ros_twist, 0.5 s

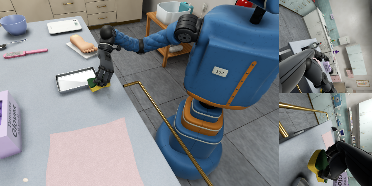R 368 -570 951, 46 -35 -82, 67 74 6, 36, tips 16 15 124, 25 69 125, 6 67 125, -14 59 121. L 522 55 1278, -21 -97 16, -88 25 40, 96, tips 17 13 122, 29 -106 124, 6 -107 125, -18 -107 121. Camera 896 -223 1514, -67 -19 -72, -33 94 5

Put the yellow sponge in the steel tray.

right_twist: {linear: {x: -0.017, y: -0.098, z: 0.031}, angular: {x: 0.00, y: 0.00, z: 0.00}}
right_gripper: {position: 0.021}
right_thumb: {thumb_x: 0.000, thumb_y: 0.000, thumb_z: 0.000}
right_index: {index_x: 0.000, index_y: 0.000, index_z: 0.000}
right_middle: {middle_x: 0.000, middle_y: 0.000, middle_z: 0.000}
right_ring: {ring_x: 0.000, ring_y: 0.000, ring_z: 0.000}
left_twist: {linear: {x: 0.000, y: -0.001, z: 0.000}, angular: {x: 0.00, y: 0.00, z: 0.00}}
left_gripper: {position: 0.096}
left_thumb: {thumb_x: 0.000, thumb_y: 0.000, thumb_z: 0.000}
left_index: {index_x: 0.000, index_y: 0.000, index_z: 0.000}
left_middle: {middle_x: 0.000, middle_y: 0.000, middle_z: 0.000}
left_ring: {ring_x: 0.000, ring_y: 0.000, ring_z: 0.000}
